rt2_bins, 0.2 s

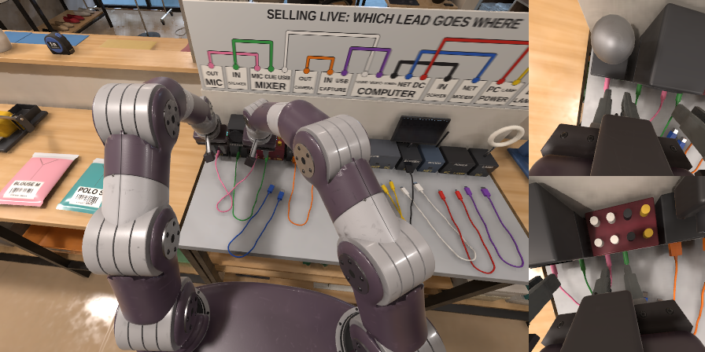R 557 83 80, 34 4 -94, 1 -100 -4, 27. L 562 220 79, 35 -4 -94, 0 -100 4, 21. Base. Camera 17 10 649, 61 7 -79, 11 -99 0

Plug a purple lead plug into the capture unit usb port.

0 116 97 132 127 128 128 183 124 96 129 129 128 128 202 128 128 128
